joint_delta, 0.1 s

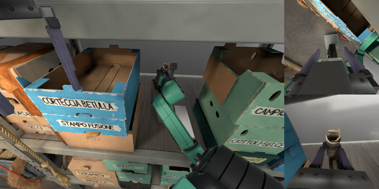R joints -3 27 18 124 -16 -56 -129, 489 -507 1290, 78 -61 -12, -62 -76 -21, 35. L joints 156 6 -99 72 154 -109 71, 330 -29 1472, 0 0 -100, 0 -100 0, 80. Torso joints 937. Camera 119 -57 1582, 61 -50 -62, -64 -77 0

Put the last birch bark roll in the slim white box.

R491502478486447494496495
